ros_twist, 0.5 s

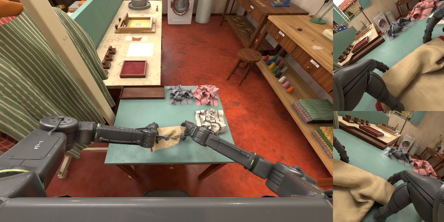R 465 -97 814, 2 29 -96, 100 -5 1, 78, tips 13 -5 104, 20 85 105, 5 86 105, -8 34 55, -18 33 50. L 451 55 815, 1 -12 -99, -99 -10 0, 81, tips 12 10 103, 20 -88 104, 6 -89 105, -8 -33 55, -18 -33 50. Base. Head 0 54. Camera 125 0 1499, 58 0 -81, 0 -100 0

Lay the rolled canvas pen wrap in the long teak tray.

right_twist: {linear: {x: -0.003, y: 0.002, z: 0.001}, angular: {x: 0.01, y: 0.01, z: 0.01}}
right_gripper: {position: 0.062}
right_thumb: {thumb_x: 0.000, thumb_y: 0.015, thumb_z: 0.002}
right_index: {index_x: -0.002, index_y: -0.009, index_z: 0.000}
right_middle: {middle_x: 0.000, middle_y: -0.009, middle_z: -0.001}
right_ring: {ring_x: 0.000, ring_y: 0.000, ring_z: -0.008}
right_little: {little_x: 0.001, little_y: 0.000, little_z: -0.007}
left_twist: {linear: {x: -0.006, y: -0.001, z: 0.001}, angular: {x: 0.00, y: 0.00, z: 0.00}}
left_gripper: {position: 0.072}
left_thumb: {thumb_x: 0.000, thumb_y: -0.008, thumb_z: 0.001}
left_index: {index_x: 0.000, index_y: 0.006, index_z: 0.001}
left_middle: {middle_x: 0.000, middle_y: 0.000, middle_z: 0.001}
left_ring: {ring_x: 0.000, ring_y: 0.000, ring_z: 0.000}
left_little: {little_x: 0.000, little_y: 0.000, little_z: 0.000}
cmd_vel: {linear: {x: 0.000, y: 0.000}, angular: {z: 0.000}}
head: {pan: 0.00, tilt: 0.00}
